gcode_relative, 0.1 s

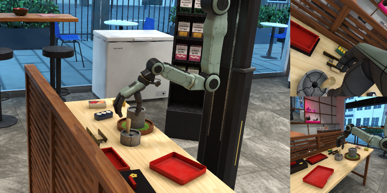R 500 -112 145, -1 0 -100, 90 -43 -1, 62, tips 20 17 149, 27 98 150, 5 98 150, -16 98 146. Camera 1600 1214 805, -64 -70 -31, -75 65 7

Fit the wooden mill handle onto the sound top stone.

G91 G1 X0.0 Y0.0 Z0.0 A0.0 B0.0 C0.0 S62.0
